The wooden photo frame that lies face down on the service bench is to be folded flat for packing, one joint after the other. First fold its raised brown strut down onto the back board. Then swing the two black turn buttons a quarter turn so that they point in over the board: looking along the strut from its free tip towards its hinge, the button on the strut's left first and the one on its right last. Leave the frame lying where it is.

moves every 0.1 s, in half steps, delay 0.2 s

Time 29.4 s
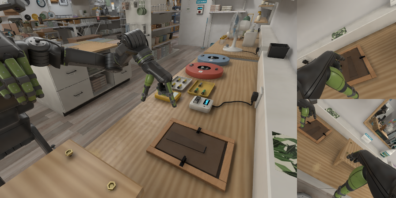C531 R427536330500600501584501446096t515488623i521606624m504606625r487607622l472604602e372487273 L507567359496598481411505546071t515512623i515395624m507456574r490460566l479461559e455556439

hold
hold
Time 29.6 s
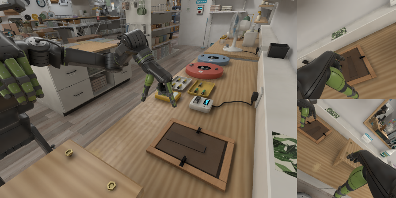C531 R427536330500600501584501446096t515488623i521606624m504606625r487607622l472604602e372487273 L508567359496598481411505546071t515512623i515395624m507456574r490460566l479461559e455556439

done
